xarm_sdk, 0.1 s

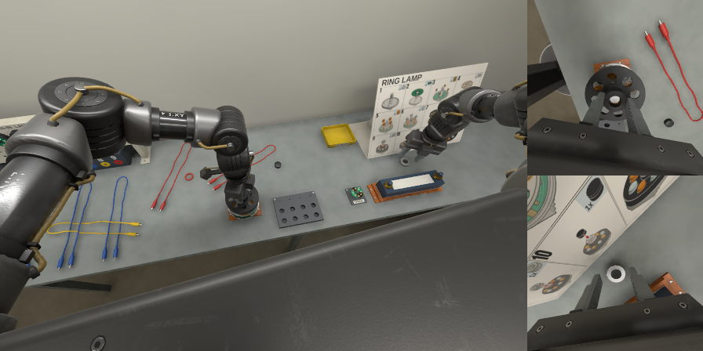R 444 -689 841, 7 -5 -100, -56 -83 0, 48. L 425 -28 904, 0 0 -100, 89 -45 0, 37. Base. Head -15 60. Camera 115 -18 1544, 48 -13 -87, -26 -97 0
right.set_servo_cartesian([444.0, -688.8, 840.7, -179.8, -5.0, -34.0])
right.set_gripper_position(370)
left.set_servo_cartesian([424.6, -28.0, 904.0, -179.9, 0.2, 63.3])
left.set_gripper_position(283)
base.move(0.0, 0.0, 0.0)
head.move(-15.0, 59.9)

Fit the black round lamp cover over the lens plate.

right.set_servo_cartesian([443.9, -688.7, 841.0, -179.8, -5.0, -34.0])
left.set_servo_cartesian([424.0, -28.3, 886.9, -180.1, 0.2, 63.3])
left.set_gripper_position(244)
base.move(0.2, 0.0, 0.0)
